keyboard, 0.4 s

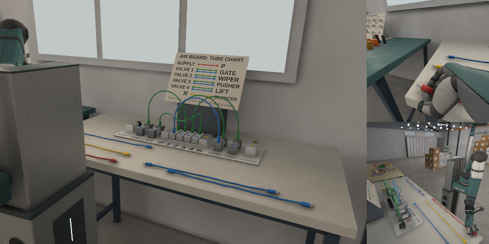R -712 504 1247, -60 75 27, 41 0 91, 9, tips 18 30 107, 18 64 108, 6 43 73. Base. Camera 502, 1 29 96, 100 -4 0

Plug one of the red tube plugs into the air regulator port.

> x8 thumb 0 5 0 index 1 -6 0
